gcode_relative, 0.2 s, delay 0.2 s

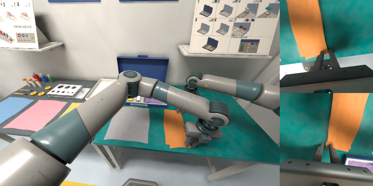R 594 -233 19, 0 0 -100, 1 100 0, 24. L 371 -232 19, 0 1 -100, 0 -100 -1, 24. Base. Head 6 40. Camera 140 6 545, 76 8 -65, 11 -99 0

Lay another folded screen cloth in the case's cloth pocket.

T1 G91 G1 X-0.1 Y-2.6 Z1.6 A0.0 B0.0 C0.0 S24.5
T2 G91 G1 X-0.2 Y-3.0 Z2.0 A-0.2 B0.0 C0.0 S23.9
